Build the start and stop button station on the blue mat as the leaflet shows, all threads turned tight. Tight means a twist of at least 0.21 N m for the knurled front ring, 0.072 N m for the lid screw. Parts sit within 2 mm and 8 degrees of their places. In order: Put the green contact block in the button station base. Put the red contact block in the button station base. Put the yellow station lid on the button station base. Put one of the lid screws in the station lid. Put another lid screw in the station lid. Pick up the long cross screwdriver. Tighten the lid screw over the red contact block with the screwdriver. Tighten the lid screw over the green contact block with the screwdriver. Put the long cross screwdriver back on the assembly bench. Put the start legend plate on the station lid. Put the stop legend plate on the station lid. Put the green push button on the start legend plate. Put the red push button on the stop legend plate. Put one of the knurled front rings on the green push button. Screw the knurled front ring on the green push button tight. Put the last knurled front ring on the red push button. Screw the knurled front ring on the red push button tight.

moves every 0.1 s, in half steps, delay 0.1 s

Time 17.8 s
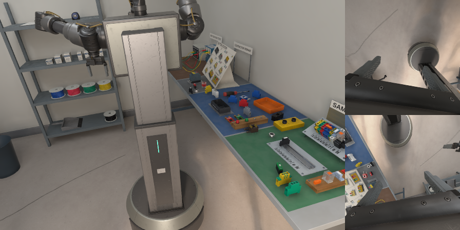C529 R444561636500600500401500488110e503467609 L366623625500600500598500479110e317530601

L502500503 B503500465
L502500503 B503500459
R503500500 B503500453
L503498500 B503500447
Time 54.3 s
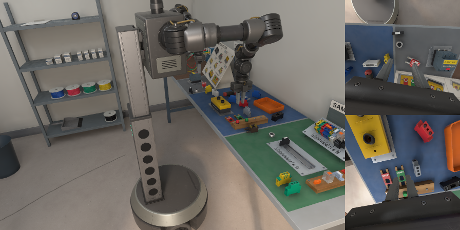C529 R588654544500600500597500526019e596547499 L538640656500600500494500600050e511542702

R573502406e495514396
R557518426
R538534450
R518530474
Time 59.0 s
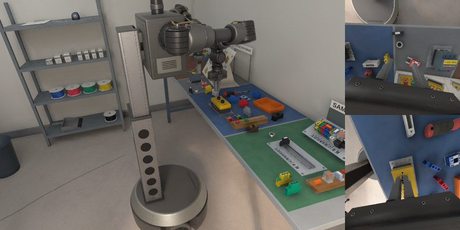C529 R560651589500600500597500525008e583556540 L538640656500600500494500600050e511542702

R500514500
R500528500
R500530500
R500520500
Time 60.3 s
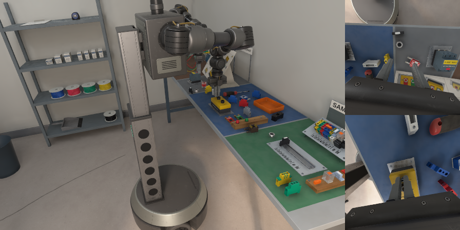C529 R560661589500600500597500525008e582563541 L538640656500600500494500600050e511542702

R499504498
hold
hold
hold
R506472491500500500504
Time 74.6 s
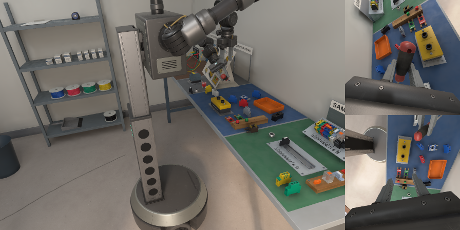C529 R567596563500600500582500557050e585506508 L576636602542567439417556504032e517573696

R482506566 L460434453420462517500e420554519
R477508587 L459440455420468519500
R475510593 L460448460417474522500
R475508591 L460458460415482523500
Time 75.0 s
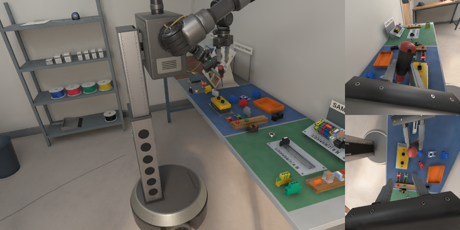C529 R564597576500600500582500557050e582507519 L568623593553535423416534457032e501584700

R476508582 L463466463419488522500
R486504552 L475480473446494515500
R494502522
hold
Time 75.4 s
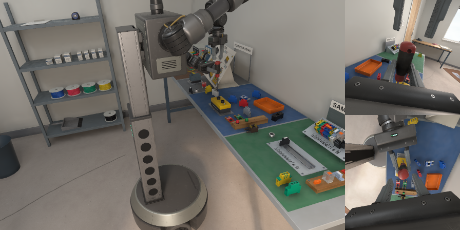C529 R560599590500600499582501557050e577509534 L562617588557506418418500443032e491597697

hold
L499500498
hold
R500504500
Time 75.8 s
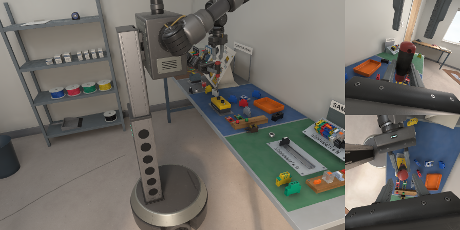C529 R560599590500600500582500557050e577509534 L562618587557506418418500443032e490597696

R502524499
R503546498
R502560499
R500560500
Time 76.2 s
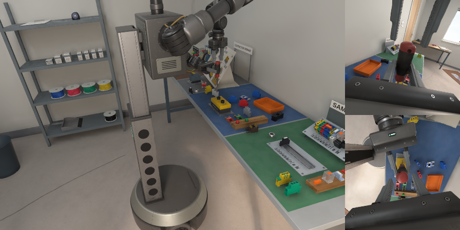C529 R560604590500600500582500557050e578512535 L562618587557506418418500443032e490597697

R500546500
R500528500
R500512500
hold
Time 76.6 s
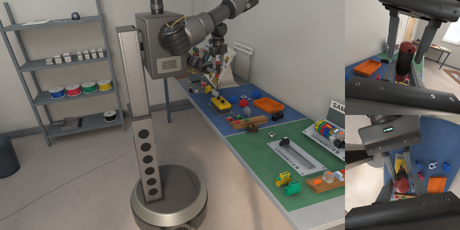C529 R561613590500600500582500557050e580519537 L562618587557506418418500443032e490597697

hold
R499500498502500499460
R499500498502500499460
R499500498500500500460
R500500500500500500466
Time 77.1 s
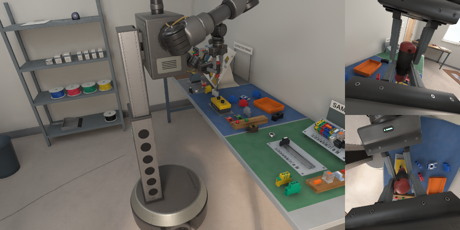C529 R561613590500600500582499557034e580519537 L562618587557506418418500443032e490597697

hold
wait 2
L499500498500500500522
hold
hold
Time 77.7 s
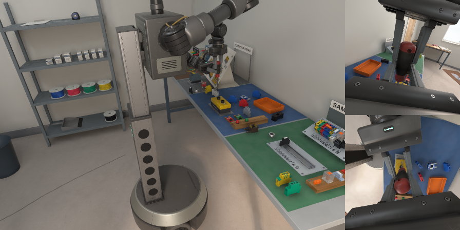C529 R561613590500600500582500558032e580519537 L562618588557506418418500443033e490597697

hold
hold
hold
L487498520
L463496555
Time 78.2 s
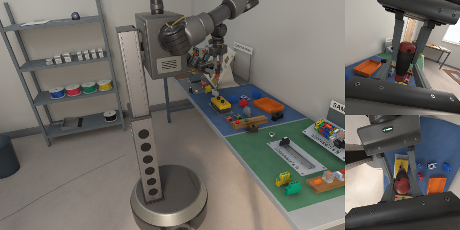C529 R561613590500600500582499557032e580519537 L562618587557506418418500443054e490597696

R503500480500476500500 L440494584
R510502450500434500500e513480460 L430492597e410426549
R519506421500398500500 L430492597e411418544
R524508408500384500500 L435492593
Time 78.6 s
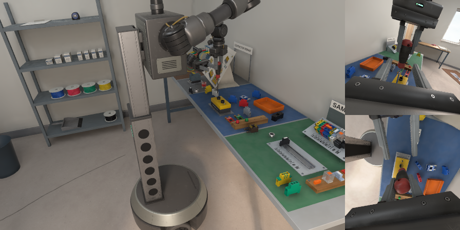C529 R561613586500600500570499572032e581518533 L552617602557506418418500443054e477587704

R524508405498382501500 L448494571
R523508406498380501500 L471496539
R518506430498406501500
R509504461500448500500
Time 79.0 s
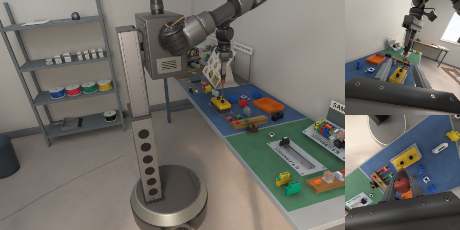C529 R566615568500600501497499600032e586514519 L542615616557506418418500443054e463575709

hold
hold
hold
hold
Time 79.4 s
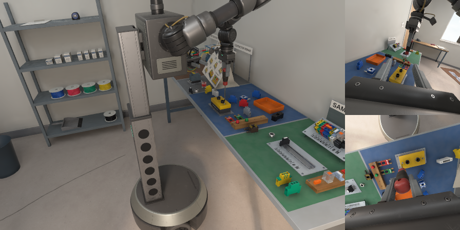C529 R567616563500600501474499597032e587514514 L542615616557506418418500443054e463575709

hold
L502500499
R502498499 L502502499
hold
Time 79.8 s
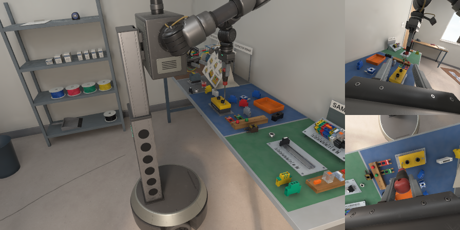C529 R567616563500600500475499597032e587514514 L542615616557506418418500443054e463575709

L500500500
hold
R500500500
R500502500
R500514500
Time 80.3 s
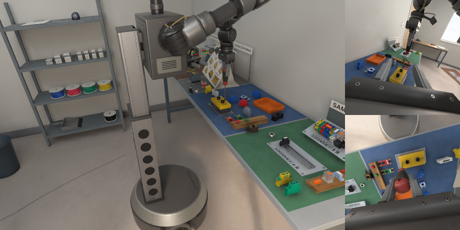C529 R567616563500600500475499597032e587513514 L542616616557506418418500443054e463575709

R501526502
R501530502
R503522500
R500512497
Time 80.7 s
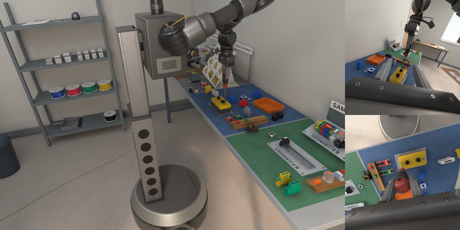C529 R567620563500600500475500597032e588517515 L542616616557506418418500443054e463575709

hold
hold
hold
hold
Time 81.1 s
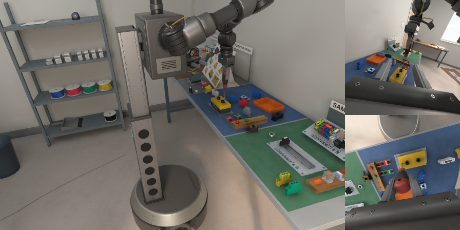C529 R567620563500600501475499597032e588518515 L542616616557506418418500443054e463575709

R502506499499548498500
R502506499499596498500e502506503
R502504499499624498500
R503504498500626500500
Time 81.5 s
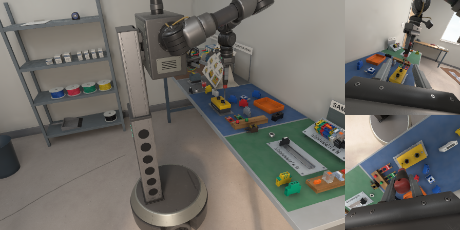C529 R567621563500600500515500599032e588518515 L542616616557506418418500443054e463575709

R502504499500628500500
R500504497500630500500e505512496
R500504497499630498500
R500504497500628500500
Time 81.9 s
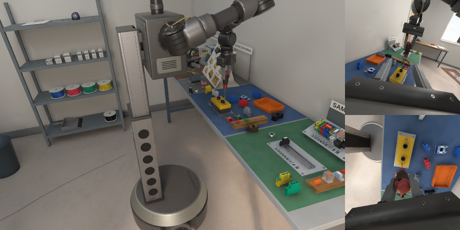C529 R568621563500600500585500553032e589521515 L542616616557506418418500443054e463575709

R502504499500628500500
R500504497500628500500e503514500
R499504498499630498500
R499504498499630498500
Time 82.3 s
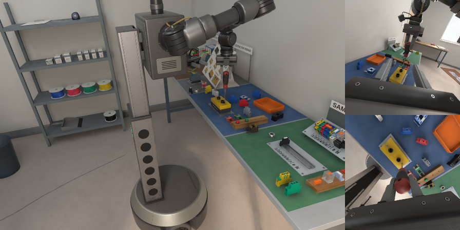C529 R568621563500600499595500469032e590523514 L542616616557506418418500443054e463575709

R500504500499628498500
R502504499500628500500e503512498
R502504499500628500500
R502504499502628499500
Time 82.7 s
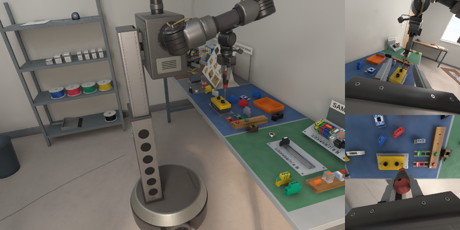C529 R567621563499600499538499407032e591525514 L542616616557506418418500443054e463575709

R500504500499630498500
R500504500499630498500e501504502
R500504500499628498500e495484506
R500504500499628498500
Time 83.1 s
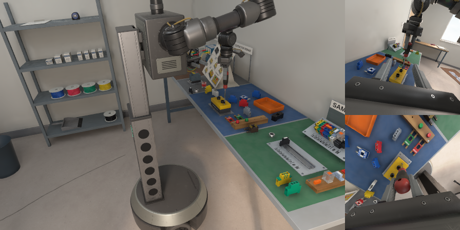C529 R567621563499600499453499412032e592527513 L542616616557506418418500443054e463575709

R500504500499628498500
R502504499500628500500e502510499
R504504499500628500500
R502504499500628500500
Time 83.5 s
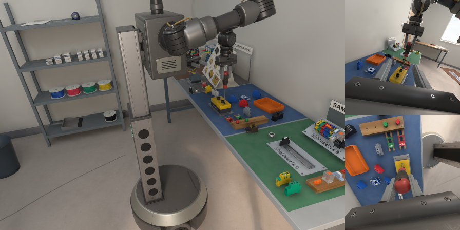C529 R567621563499600500402499478032e591527513 L542616616557506418418500443054e463575709

R502504499499630498500
R502504499499620498500
R502504499499582498500e501506502
hold
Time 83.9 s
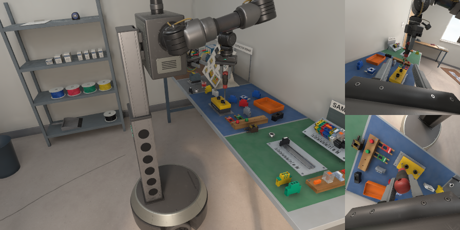C529 R567621563499600500418499557032e592529512 L542616616557506418418500443054e463575709

R502504499500508500500
hold
hold
R500500497
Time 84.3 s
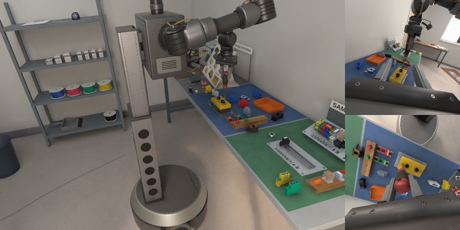C529 R567621563499600500423499563032e592529512 L542616616557506418418500443054e463575709

R500496497502492499500
R500496497500452500500
R502496499500408500500
R500498500500380500500e495484506
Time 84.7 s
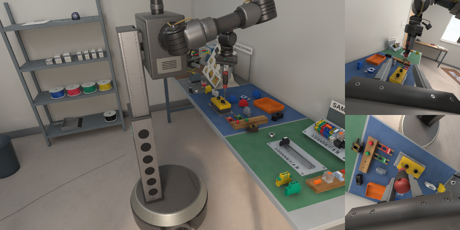C529 R567620563499600501412499547032e592529512 L542616616557506418418500443054e463575709

R500498500500374500500 L500500500
R500498500500374500500
R499500498500372500500
R500500497500374500500e495486506
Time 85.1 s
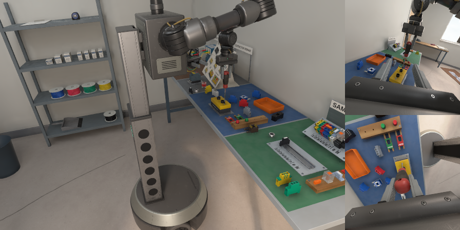C529 R567620563499600500407499464032e592526513 L542616616557506418418500443054e463575709

R499500498500372500500
R502500499500372500500
R500500500500374500500e495484506
R502500499500374500500
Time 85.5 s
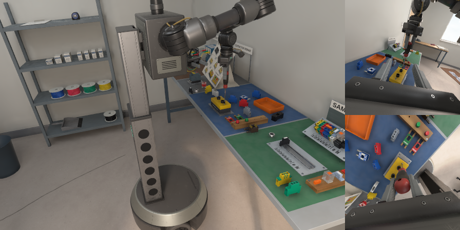C529 R567620563499600499467499405032e591524514 L542616616557506418418500443054e463575709

R500498500500374500500
R500500500500374500500
R500500500500374500500e493484508
R500500500500374500500
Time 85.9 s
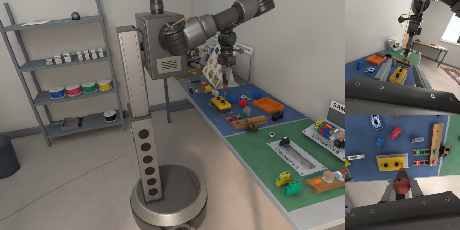C529 R567620563500600499550499413032e590522515 L542616616557506418418500443054e463575709

R502498499500374500500
R499498498500374500500
R499500498500372500500e496482501
R500500500500372500500
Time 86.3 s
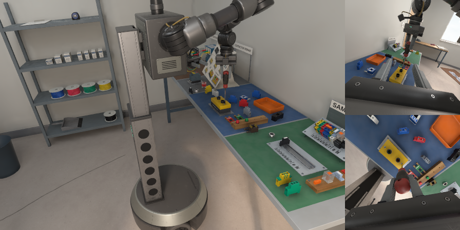C529 R567620563501600499598499482032e589519516 L542616616557506418418500443054e463575709

R500500500500374500500
R500500500500372500500
R500500500500382500500e496488501
R502504499500422500500
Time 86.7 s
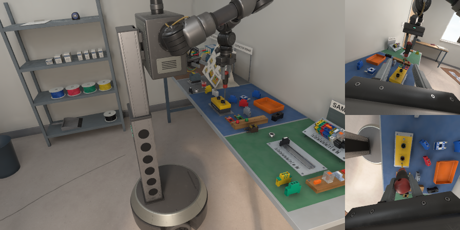C529 R567620563501600500578499563032e588517516 L542616616557506418418500443054e463575709

R502508499500474500500
R502508499500542500500
R502506499499592498500
R502506499499622498500e504514505
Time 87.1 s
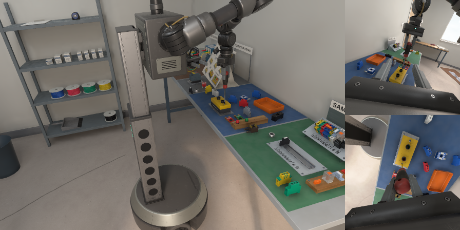C529 R567621563501600500575499567032e588517516 L542616616557506418418500443054e463575709

R502506499499630498500
R502506499499628498500
R500506497499628498500e504512499
R500506497499630498500
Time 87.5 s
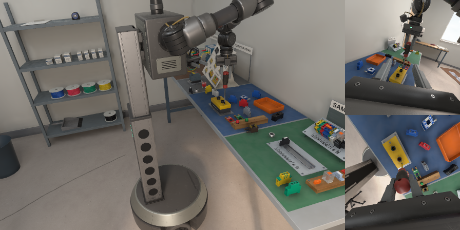C529 R567621563500600499599499488032e589519516 L542616616557506418418500443054e463575709

R500506497499630498500
R502506499499630498500
R502506499500630500500e505514496
R502506499500630500500
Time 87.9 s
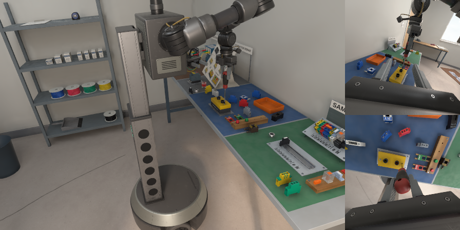C529 R567621563500600499555499416032e589522515 L542616616557506418418500443054e463575709

R500506497499630498500
R502506499499630498500
R502506499499630498500e506514495
R502506499500632500500
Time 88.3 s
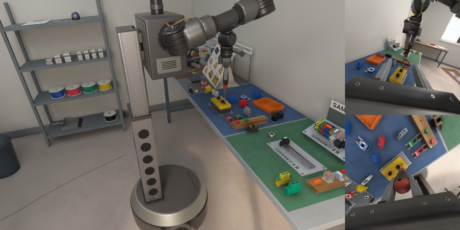C529 R567621563499600499471499404032e591524514 L542616616557506418418500443054e463575709

R502506499499630498500
R500506500499630498500
R502506499500628500500e503516498
R502506499500630500500
